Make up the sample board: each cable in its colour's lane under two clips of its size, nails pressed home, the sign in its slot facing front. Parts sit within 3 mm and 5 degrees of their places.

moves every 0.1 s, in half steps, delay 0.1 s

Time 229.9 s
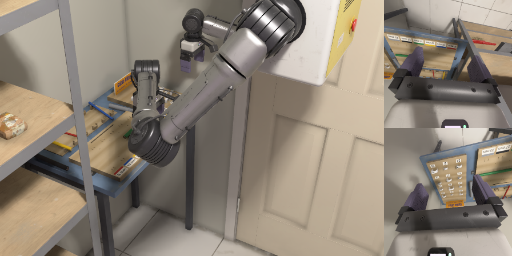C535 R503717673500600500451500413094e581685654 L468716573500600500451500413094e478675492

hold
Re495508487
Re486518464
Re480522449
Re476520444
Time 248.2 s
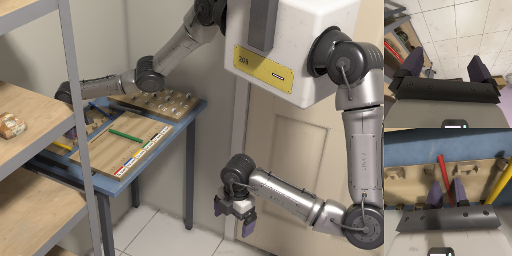C535 R389772633500600500461500408027e466700625 L531743492500600500566500425094e604705455

R500500500
hold
hold
hold
hold
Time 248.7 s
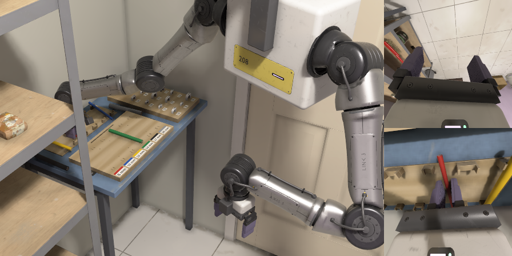C535 R389772633500600500461500408011e466700625 L531743492500600500566500425094e604705455

hold
hold
R500498500
R500488500
R502476499
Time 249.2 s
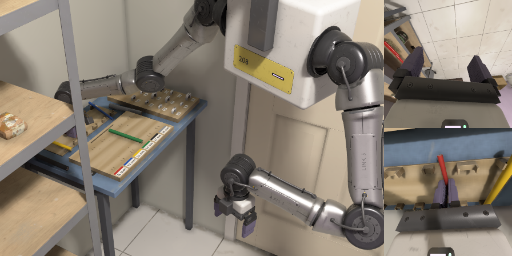C535 R389772633500600500461500408007e466700625 L531743492500600500566500425094e604705455

R506468494
R513466483
R528476460500502500500
R543488440500504500500
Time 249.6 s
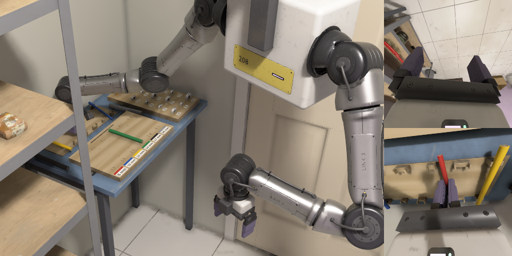C535 R391765630500600500461500408007e470702627 L531743492500600500566500425094e604705455

R557498423500506500500
R563500414500506500500
R565502409499506498500
R565502409499506498500
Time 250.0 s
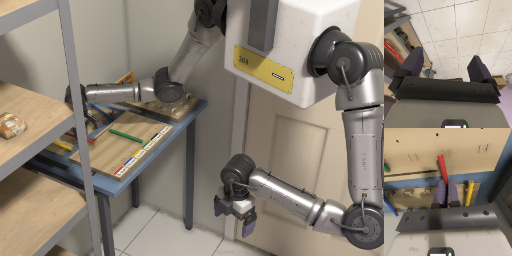C535 R403764614500600501457500410007e482710624 L531743492500600500566500425094e604705455

R564502411500506500500
R562500412500506500500
R556504421
R545510434498504501500
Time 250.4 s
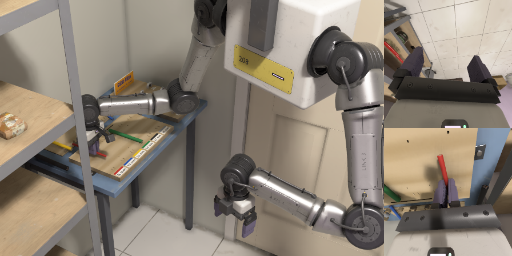C535 R416764595500600501453500412007e494716616 L532743492500600500566500425094e604705455

R530516459
R516518479
R505512492499500498500
hold
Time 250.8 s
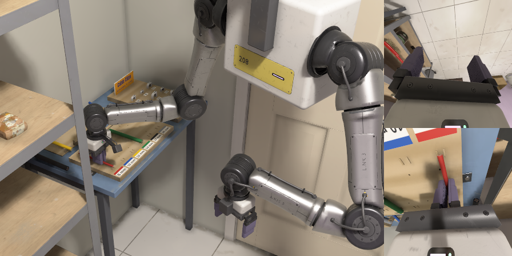C535 R422767587500600500452500412007e500718611 L532743492500600500566500425094e604705455

hold
hold
R505500497
R510500497
R510504497
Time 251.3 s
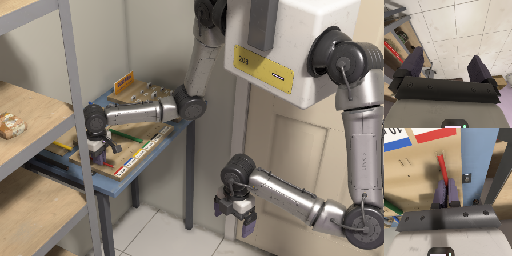C535 R422768587500600500452500412007e500719611 L531743492500600500566500425094e604705455

R503508498500500500515
R500506500
hold
hold
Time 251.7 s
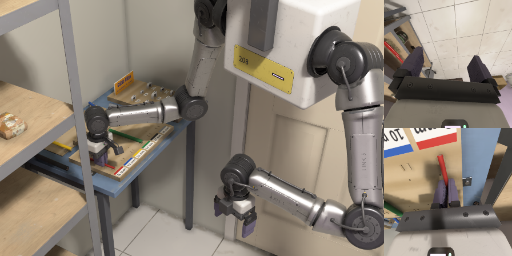C535 R423769586500600500452500412007e501719611 L531743492500600500566500425094e604705455

hold
hold
R500498500
R500488500
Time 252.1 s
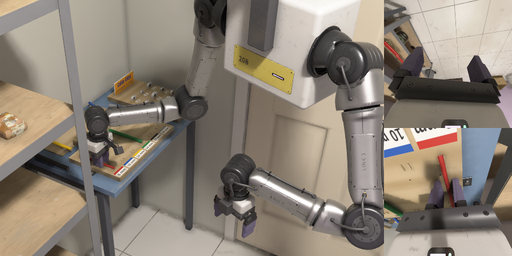C535 R423769586500600500452500412022e502719611 L531743492500600500566500425094e604705455

R499478505500500500506
R496468525500502500500
R493466551500504500500
R489478581502506499500
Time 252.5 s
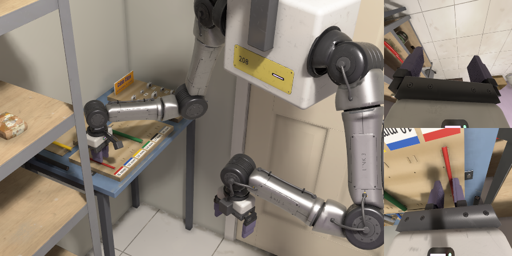C535 R423763590500600500451500413022e501719612 L531743491500600500566500425094e604705455

R486490599502508499500
R485496609500508500500
R485498609500508500500
R485500609500508500500
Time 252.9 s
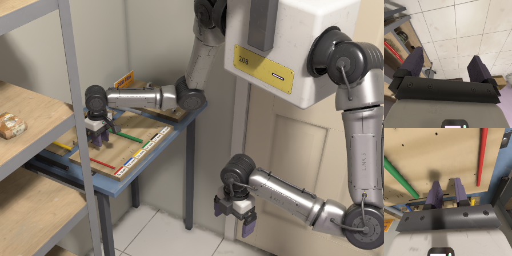C535 R420761611500600500446500416028e501716622 L531743492500600500566500425094e604705455

R484500607501508502500
R485500609501508502500
R485500609500508500500
R485500609500508500500
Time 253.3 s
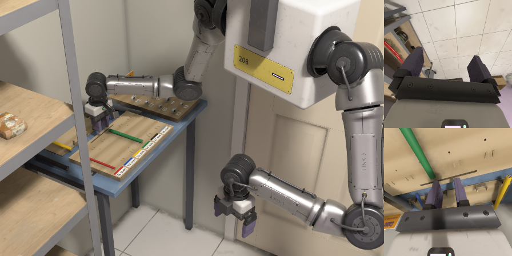C535 R417761634500600500441500419028e499712632 L531743492500600500566500425094e604705455

R484498607500508500500
R484498607502508499500
R486500606502508499500
R488506598501508502500
